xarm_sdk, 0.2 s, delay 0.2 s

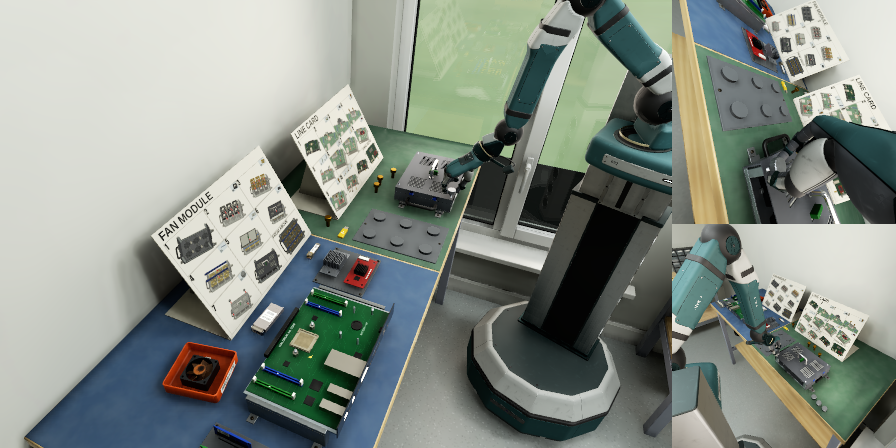R 305 -382 75, -15 -17 -97, 75 -66 0, 9, tips 16 31 124, 16 66 125, 6 45 63. Base. Camera 1377 136 832, -57 -54 -62, -69 73 0
arm.set_servo_cartesian([305.0, -382.4, 75.2, 179.9, 12.9, 48.9])
arm.set_gripper_position(79)
arm.move_thumb(15.8, 31.4, 124.2)
arm.move_index(16.0, 65.9, 125.2)
arm.move_middle(6.3, 44.7, 62.6)
base.move(0.0, 0.0, 0.0)

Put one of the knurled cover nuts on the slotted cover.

arm.set_servo_cartesian([305.4, -381.6, 71.2, 179.9, 12.9, 48.8])
arm.set_gripper_position(0)
arm.move_thumb(17.3, 41.2, 121.3)
arm.move_index(17.2, 55.7, 122.4)
arm.move_middle(6.3, 44.8, 62.5)
